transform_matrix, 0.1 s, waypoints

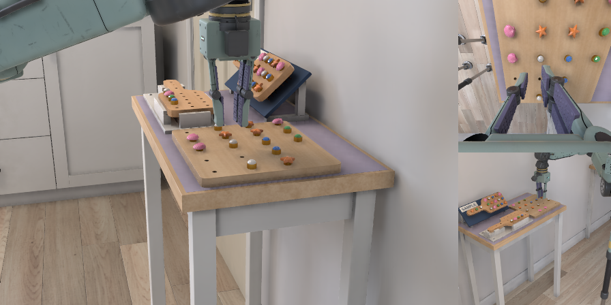R 614 132 66, 0 1 -100, 100 5 0, 23. Camera 412 -730 317, 21 92 -34, 97 -23 0
matrix: -0.050 0.999 0.002 0.614 0.999 0.050 0.006 0.132 0.005 0.002 -1.000 0.066; gripper: 0.023

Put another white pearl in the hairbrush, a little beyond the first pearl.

matrix: 0.066 0.998 0.002 0.629 0.998 -0.066 0.002 0.062 0.002 0.002 -1.000 0.045
